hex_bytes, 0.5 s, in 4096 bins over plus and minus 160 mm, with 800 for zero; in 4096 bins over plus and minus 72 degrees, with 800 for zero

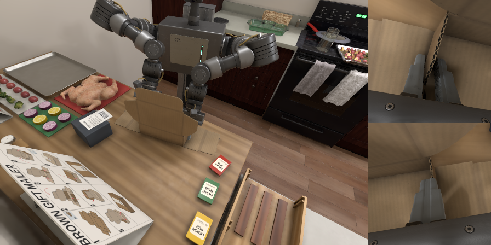R -144 567 594, -16 82 -56, -96 0 27, 0. L 51 624 530, -16 88 -45, -95 0 33, 15. Base. Camera 642, 5 71 70, 100 -6 0

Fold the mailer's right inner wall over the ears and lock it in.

87081D7557FB7F5804FF97FB8007FC800800800FFF800800800
